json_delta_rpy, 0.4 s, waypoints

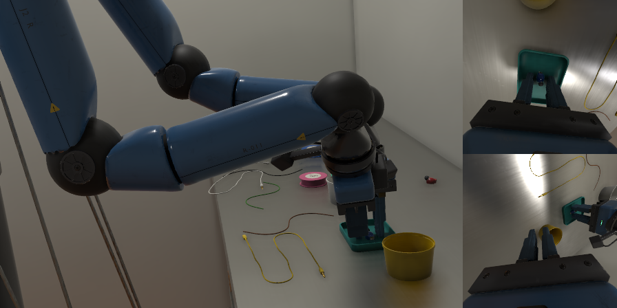R 491 -132 119, 13 45 -88, 7 88 46, 14. L 552 76 19, 1 -2 -100, -100 -1 -1, 28. Base. Camera 320 -1001 473, 0 97 -26, 99 -3 -10

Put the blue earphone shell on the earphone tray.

{"right": {"position": {"x": -0.2, "y": -0.1, "z": -0.2}, "rotation": {"roll": 0.0, "pitch": 0.6, "yaw": 0.1}}, "left": {"position": {"x": 0.3, "y": -0.5, "z": 25.1}, "grip": 0.64}, "base": {"forward": 0.0, "left": -0.1, "turn_left": 0.0}}
